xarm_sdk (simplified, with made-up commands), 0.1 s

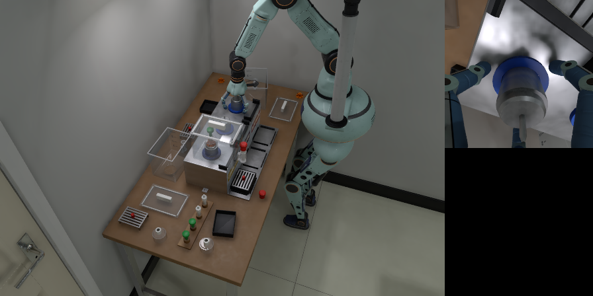R 389 140 885, 0 1 -100, 0 100 1, 89, tips 0 -51 147, 47 27 146, -45 26 147. Base. Camera -92 1488 2078, 27 -64 -72, -93 -37 -2
arm.set_servo_cartesian([388.5, 139.7, 884.5, 179.6, 0.3, -179.8])
arm.set_gripper_position(533)
arm.move_thumb(0.0, -51.3, 146.7)
arm.move_index(47.1, 26.9, 146.3)
arm.move_middle(-45.3, 26.0, 146.7)
base.move(0.0, 0.0, 0.0)

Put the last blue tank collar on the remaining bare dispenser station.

arm.set_servo_cartesian([388.5, 139.7, 884.9, 179.6, 0.3, -179.8])
arm.set_gripper_position(564)
arm.move_thumb(0.0, -54.2, 146.6)
arm.move_index(49.9, 28.8, 146.2)
arm.move_middle(-46.2, 26.7, 146.6)
base.move(-0.1, 0.1, 0.0)
